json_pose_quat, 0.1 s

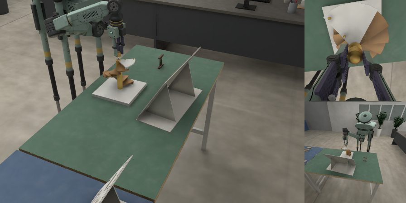R 610 -171 248, 0 0 -100, 12 -99 0, 27. Base. Camera 1628 -1173 947, -50 64 -58, 78 62 1
{"arm": {"position": [0.610, -0.171, 0.248], "rotation": [0.000, 0.998, 0.062, -0.001], "gripper": 0.027}, "base": [0.000, 0.000, 0.000]}

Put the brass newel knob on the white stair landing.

{"arm": {"position": [0.610, -0.171, 0.245], "rotation": [-0.001, 0.998, 0.062, 0.000], "gripper": 0.016}}
